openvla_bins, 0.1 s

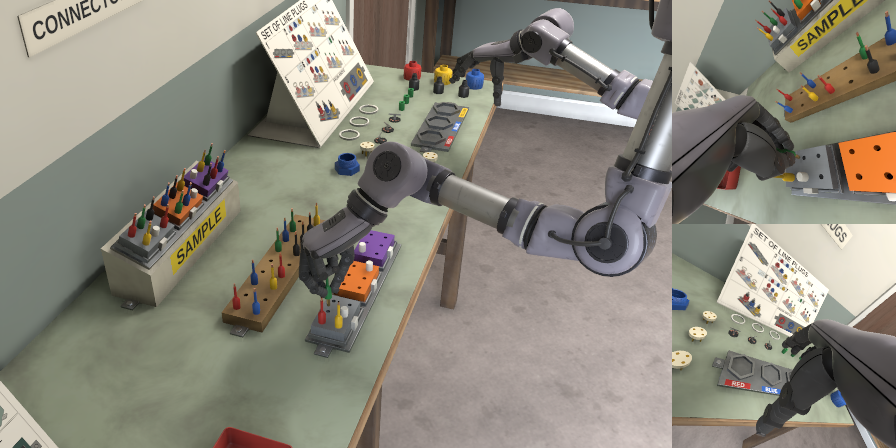R 322 -310 1605, -19 73 65, -74 -54 40, 96, tips 15 -12 123, 26 105 124, 5 106 125, -16 106 122, -40 102 103. L -13 99 1114, 2 93 38, 100 -5 7, 3, tips 15 -37 123, 21 -54 125, 5 -55 125, -12 -44 55, -28 -40 51. Base. Camera 786, 0 -83 -56

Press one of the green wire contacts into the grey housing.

128 128 128 128 128 128 255 128 128 128 128 128 128 128 128 128 128 128 128 128 128 128 127 131 130 128 128 128 0 128 128 128 128 128 128 128 128 128 128 128 128 128 128 128 128 128 128
